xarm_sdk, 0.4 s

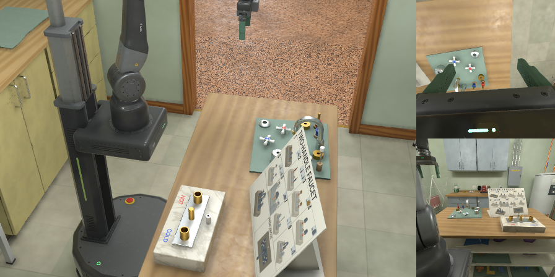R 459 207 371, 0 0 -100, 0 100 0, 110. Base. Camera 710 -1483 1171, -18 77 -61, 98 22 0
arm.set_servo_cartesian([459.0, 206.8, 371.3, -179.9, 0.0, 180.0])
arm.set_gripper_position(850)
base.move(0.0, 0.0, 0.0)

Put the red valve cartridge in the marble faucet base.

arm.set_servo_cartesian([471.3, 203.9, 361.7, -180.0, 0.1, 180.0])
arm.set_gripper_position(541)
base.move(-0.3, -0.4, 0.0)
